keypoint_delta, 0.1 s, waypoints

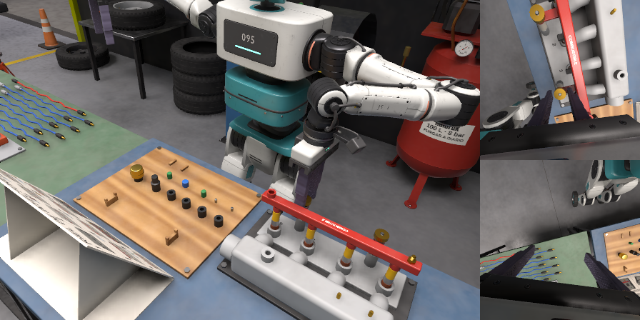R -442 343 1142, 0 100 0, 54 0 -84, 128. L 173 534 578, 0 100 0, -65 0 -76, 38. Base. Camera 651, 2 60 80, 100 -4 0

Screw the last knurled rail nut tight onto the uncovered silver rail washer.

R500500500499499501500500502 L499500501526499486477499511 B500500500
